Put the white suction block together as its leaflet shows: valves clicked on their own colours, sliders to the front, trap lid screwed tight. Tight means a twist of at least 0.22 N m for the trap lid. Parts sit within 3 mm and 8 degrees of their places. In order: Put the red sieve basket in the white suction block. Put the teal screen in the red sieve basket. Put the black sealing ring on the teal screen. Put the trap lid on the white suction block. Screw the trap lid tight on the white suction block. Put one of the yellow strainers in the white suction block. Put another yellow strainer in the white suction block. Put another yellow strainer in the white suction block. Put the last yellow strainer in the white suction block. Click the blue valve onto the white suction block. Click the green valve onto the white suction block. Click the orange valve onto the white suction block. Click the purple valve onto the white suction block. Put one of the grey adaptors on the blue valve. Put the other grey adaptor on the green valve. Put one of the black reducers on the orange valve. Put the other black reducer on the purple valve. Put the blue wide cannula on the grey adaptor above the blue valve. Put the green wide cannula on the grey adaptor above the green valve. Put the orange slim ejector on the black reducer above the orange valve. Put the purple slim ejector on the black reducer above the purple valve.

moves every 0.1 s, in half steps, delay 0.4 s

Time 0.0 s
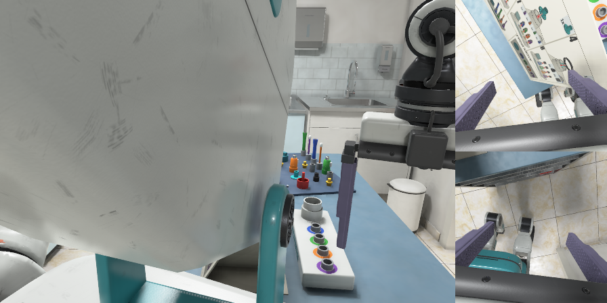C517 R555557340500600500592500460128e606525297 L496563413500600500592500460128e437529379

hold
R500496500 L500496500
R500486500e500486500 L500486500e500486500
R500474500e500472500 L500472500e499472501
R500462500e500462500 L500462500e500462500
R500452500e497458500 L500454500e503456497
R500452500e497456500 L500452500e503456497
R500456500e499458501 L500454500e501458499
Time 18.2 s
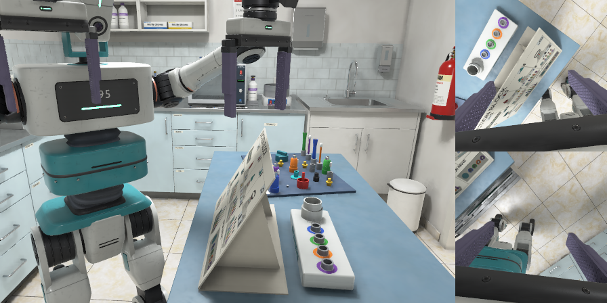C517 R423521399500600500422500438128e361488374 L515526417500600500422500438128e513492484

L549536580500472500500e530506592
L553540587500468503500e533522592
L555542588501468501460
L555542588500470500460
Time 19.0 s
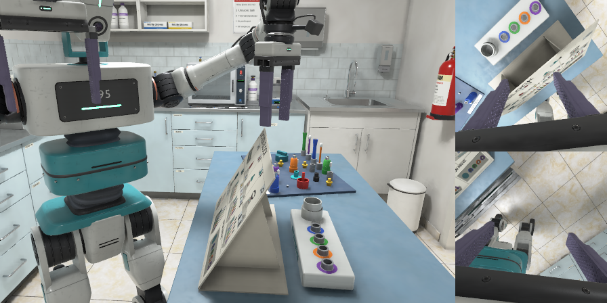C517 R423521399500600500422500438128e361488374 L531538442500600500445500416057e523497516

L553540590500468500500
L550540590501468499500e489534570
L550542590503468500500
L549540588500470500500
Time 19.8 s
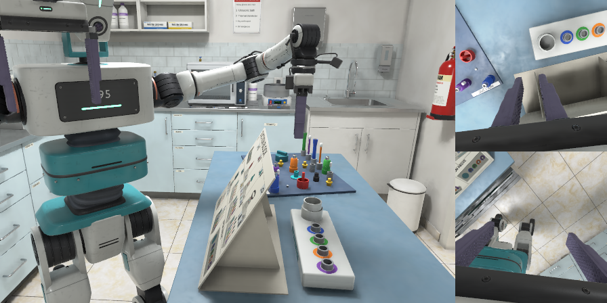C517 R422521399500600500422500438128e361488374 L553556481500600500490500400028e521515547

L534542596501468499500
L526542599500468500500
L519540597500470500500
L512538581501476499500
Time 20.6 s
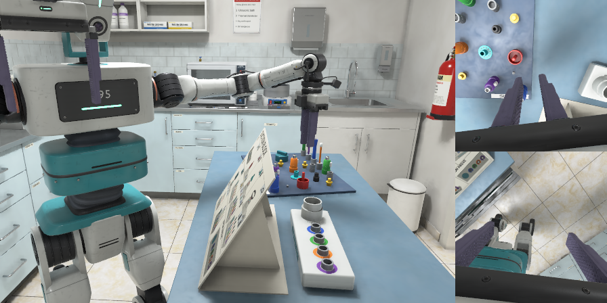C517 R423521399500600500422500438128e361488374 L568575523500600499537499407028e510530567

hold
L500500500
hold
L501502499
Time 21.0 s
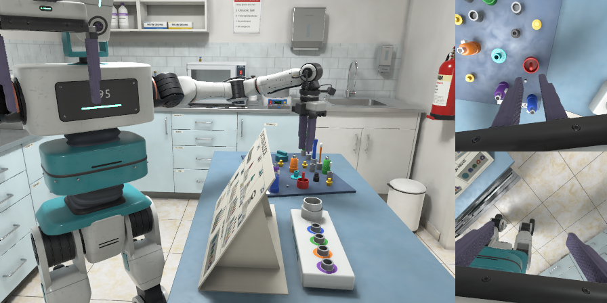C517 R423521399500600500422500438128e361488374 L569582531500600500545500411028e508534569

L501516499
L500534497
L500550497
L500556497
L501548499
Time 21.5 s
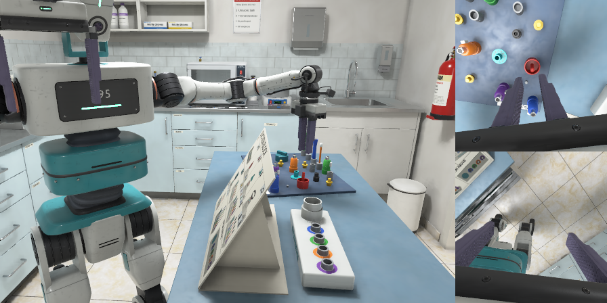C517 R423521399500600500422500438128e361488374 L570583531501600500545500411028e507534569

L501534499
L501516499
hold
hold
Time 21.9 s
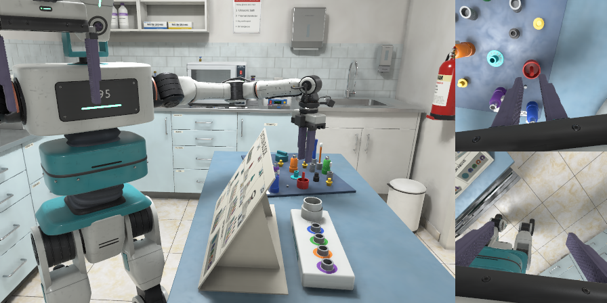C517 R423521399500600500422500438128e361488374 L570594530500600500545500411028e507534570

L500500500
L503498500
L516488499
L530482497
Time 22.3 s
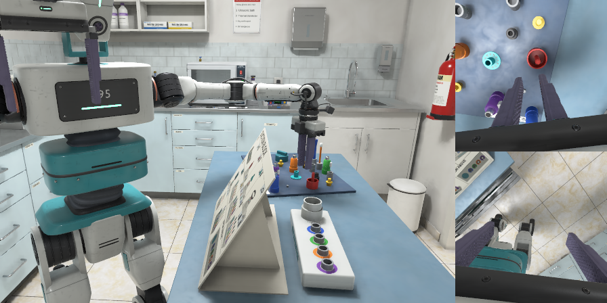C517 R423521399500600500422500438128e361488374 L570597530500600500545500411028e506534570

L530496497
L518516499
L508514500
L503504500500500500500
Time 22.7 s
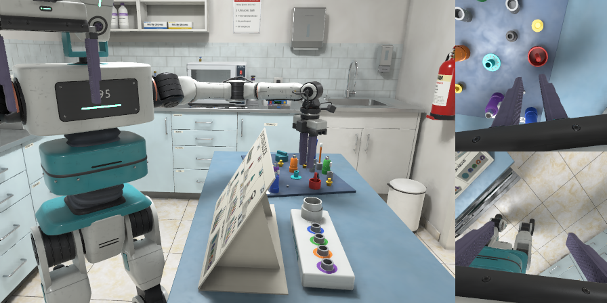C517 R423521399500600500422500438128e361488374 L573595530500600500545500411028e509532568

hold
hold
L514510501
L527522500
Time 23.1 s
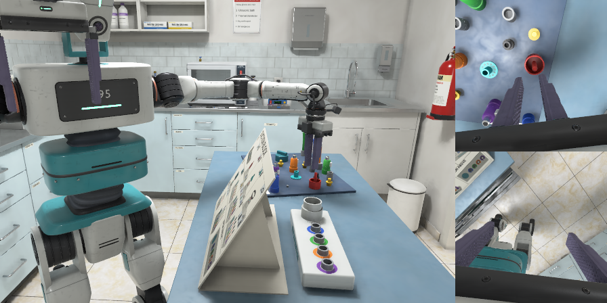C517 R423521399500600500422500438128e361488374 L576597530500600500545500411028e510531566

L524528500
L516530499
L507522499
L501514499
L500506500
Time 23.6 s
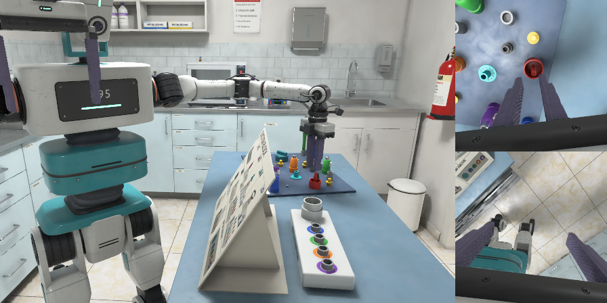C517 R423521399500600500422500438128e361488374 L579600530500600500545500411028e513529563

hold
L500500500500500500472
hold
hold
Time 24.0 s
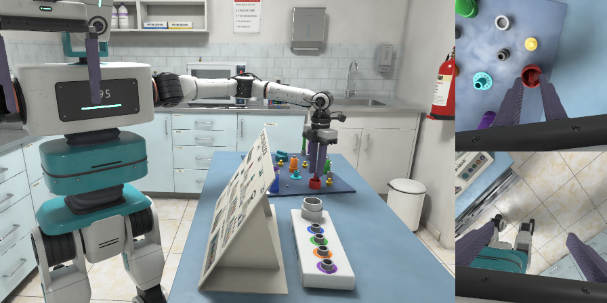C517 R423521399500600500422500438128e361488374 L581604530500600500545500411028e514529562

hold
hold
hold
L500498500
L500484500
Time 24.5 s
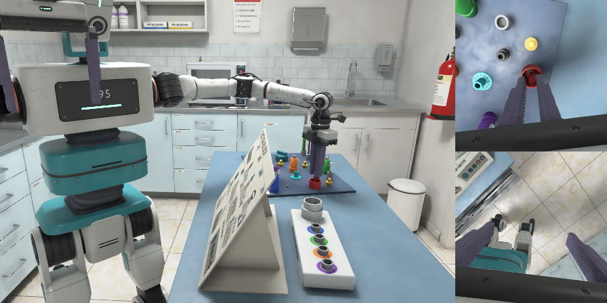C517 R423521399500600500422500438128e361488374 L581604530500600500545500411009e514529562

L500468500
L500464500
L500470500
L500484500
hold
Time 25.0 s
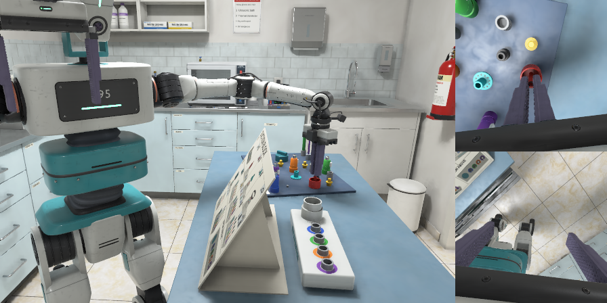C517 R423521399500600500422500438128e361488374 L581602530500600500545500411009e513529563

hold
L494486484
L487472463
L480466434
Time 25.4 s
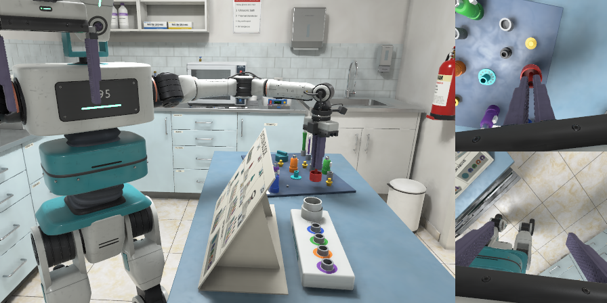C517 R423521399500600500422500438128e361488374 L581597530500600500545500411009e513528563

L474468410
L471470401
L470470400
L469472398
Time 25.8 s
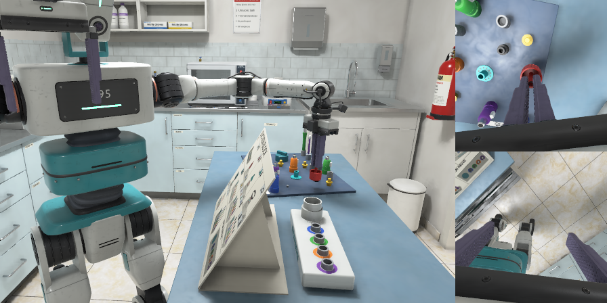C517 R423521399500600500422500438128e361488374 L579593524500600500545500411009e514527561

L469472398e525466447
L469472398
L470470400499500501500
L470474400
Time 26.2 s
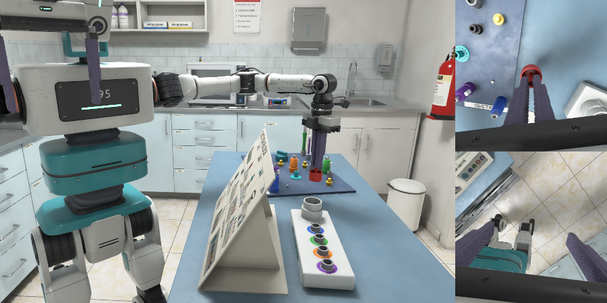C517 R423521399500600500422500438128e361488374 L573586502500600501545501411009e520522553

L471478404
L476486418
L483494440
L489508461
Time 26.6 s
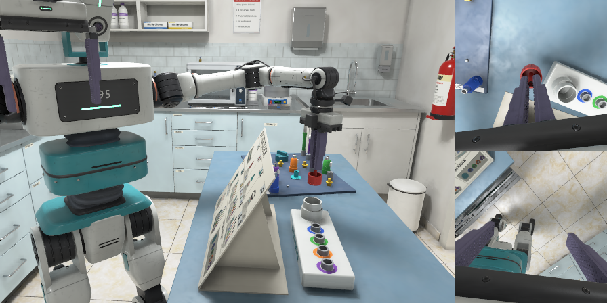C517 R423521399500600500422500438128e361488374 L566580480499600501545501411009e524515539

L494520479
L498516491
L500504497
hold
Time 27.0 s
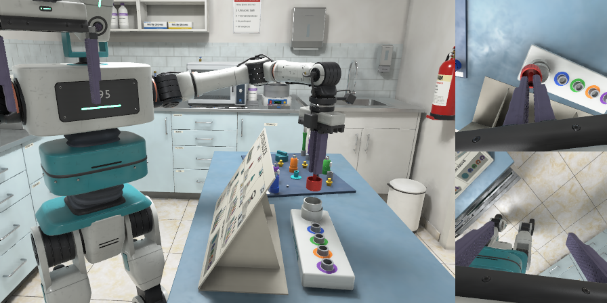C517 R423521399500600500422500438128e361488374 L561577464499600501545501411009e526512529

hold
L499510496
L496518493
L497516494e500496494
L500510497
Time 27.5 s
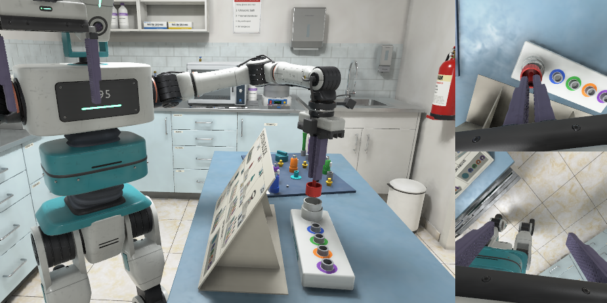C517 R423521399500600500422500438128e361488374 L561580462499600500545501411009e527513528

L500506500
L500508500
L500506500
L500504500
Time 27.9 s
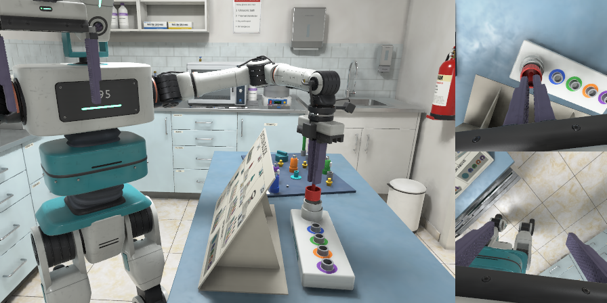C517 R423521399500600500422500438128e361488374 L560583461499600501545501411009e527512527

hold
hold
hold
L500506500
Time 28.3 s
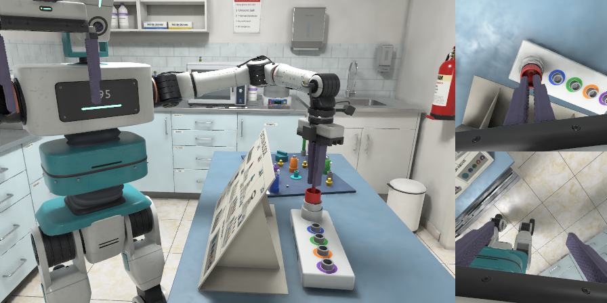C517 R423521399500600500422500438128e361488374 L560584461499600500545501411009e527513527

L501512501
L500516500
L501514499
L501510499
L500508500
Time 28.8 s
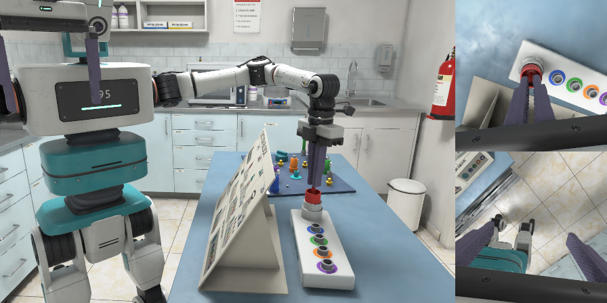C517 R423521399500600500422500438128e361488374 L560585461500600500545501411009e527513527

L500506500
L500506500
L500506500
L500504500
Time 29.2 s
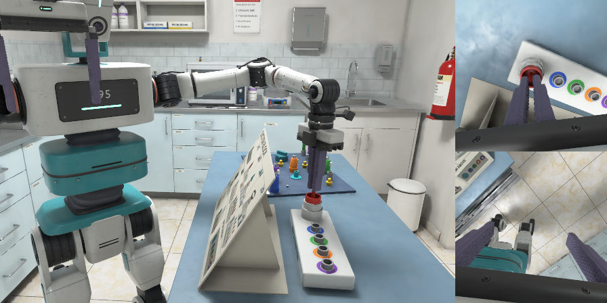C517 R423521399500600500422500438128e361488374 L561588461499600500545501411009e527514527

hold
hold
L500510500
L500520500
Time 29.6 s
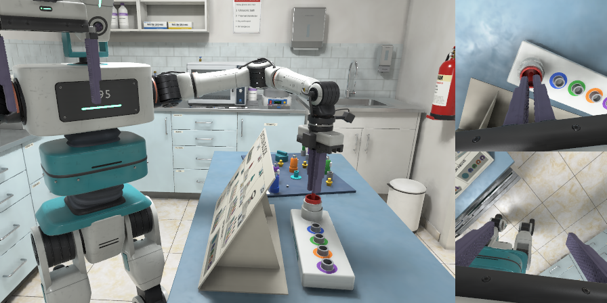C517 R423521399500600500422500438128e361488374 L561590461499600500545501411009e527515527

L500522500
L499522501
L499522501
L500520500
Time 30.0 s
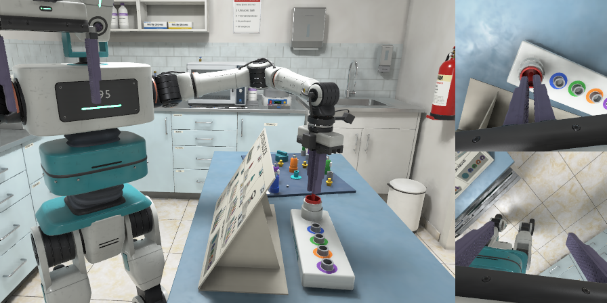C517 R423521399500600500422500438128e361488374 L561591461499600500545501411009e527515527

L500512500
hold
hold
L500502500
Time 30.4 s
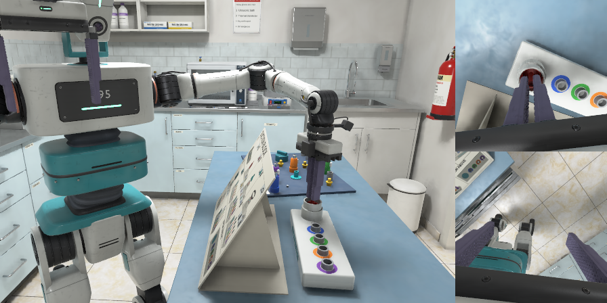C517 R423521399500600500422500438128e361488374 L560596461499600500545501411009e528517527

L500504500
hold
hold
L500504500499500501515
L500504500499500501505
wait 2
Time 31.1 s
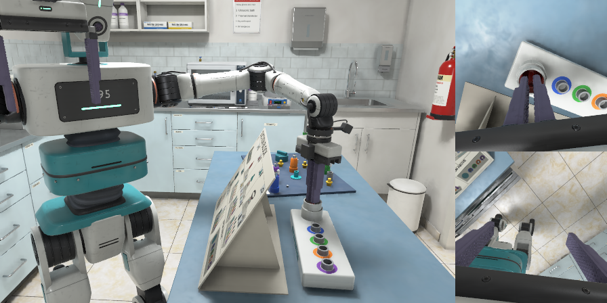C517 R422521399500600500422500438128e361488374 L560597461500600500545501411009e528517527

L500500500
L501480501
L504458507500498500500
L518454535500490500500
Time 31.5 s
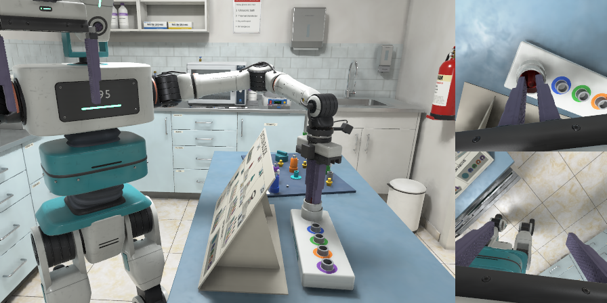C517 R423521399500600500422500438128e361488374 L560597461499600500545500411014e528517527

L533466565500482500521
L539488584500476500500
L536506592503474500500
L526514596503474500500
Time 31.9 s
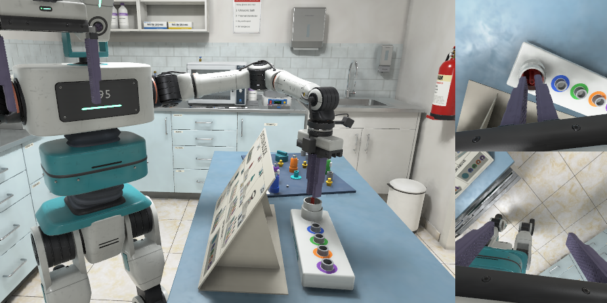C517 R422521399500600500422500438128e361488374 L562590464499600500548500412014e527516530

L517514598500472500500
L509514601500472500500
L504514602501474499500
L502514599501474499500
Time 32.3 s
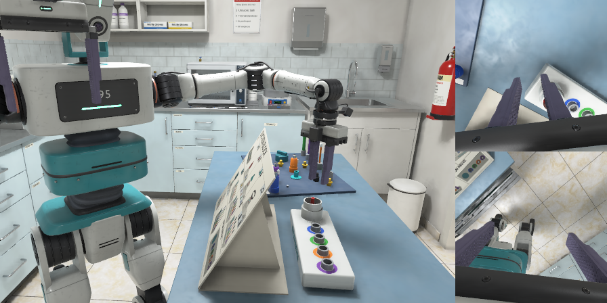C517 R423521399500600500422500438128e361488374 L570590484499600500563501423035e524519543

L499514599500474500500
L496514602501474501500
L496514602501474501500e457538548
L495514600501474499500
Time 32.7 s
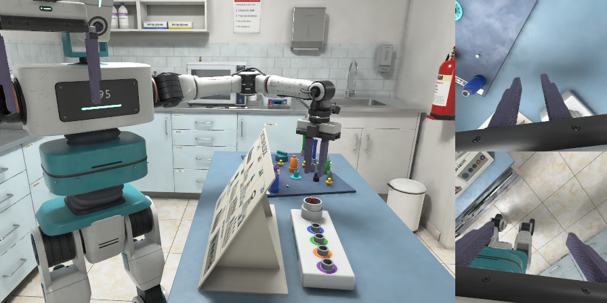C517 R423521399500600500422500438128e361488374 L571593506500600499578500437035e517526558

L495516597501474499500
L493516599503474500500
L495516595501474501500
L495518580501478501500
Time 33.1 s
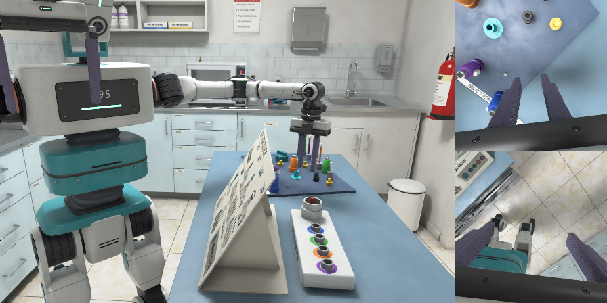C517 R423521399500600500422500438128e361488374 L570596528500600499589500454035e507534570

L496522561501484499500e478518515
L500526538501490499500
L499526520
L500518508
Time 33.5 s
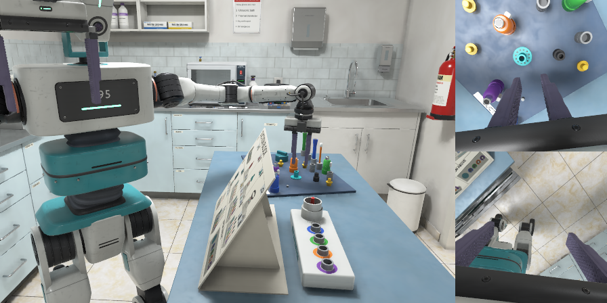C517 R423521399500600500422500438128e361488374 L568600548499600499596501472035e499538576

L500506503
hold
hold
L501518499
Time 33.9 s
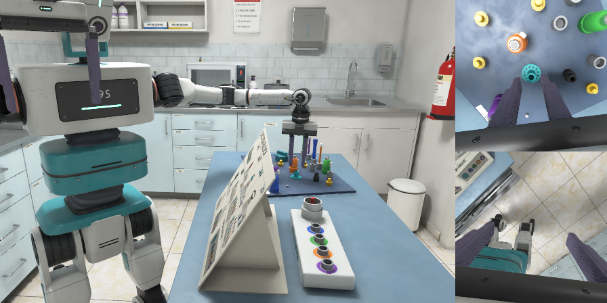C517 R423521399500600500422500438128e361488374 L568605554500600500597500476035e497540578

L501536499
L500532500
L500520500
hold
L500502500
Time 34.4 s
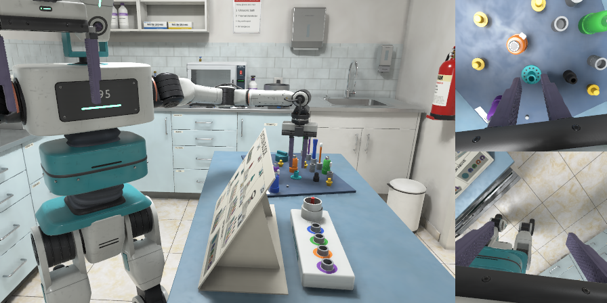C517 R422521399500600500422500438128e361488374 L568608554500600500597500476035e497540577

L500500500500498500465
hold
L500500500500500500500
hold
